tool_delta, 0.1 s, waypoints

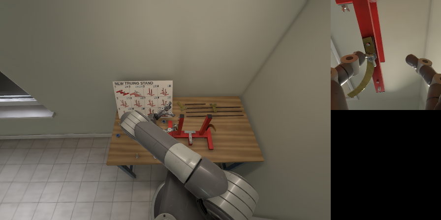R 43 835 456, 100 -1 -1, 1 -17 99, 75, tips 0 -50 176, 30 125 157, 0 48 178, -30 125 156. Base. Camera 981, 0 83 55, 100 0 0

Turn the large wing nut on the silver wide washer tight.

R509507499500500500502t500499500i500500500m500500500r500500500
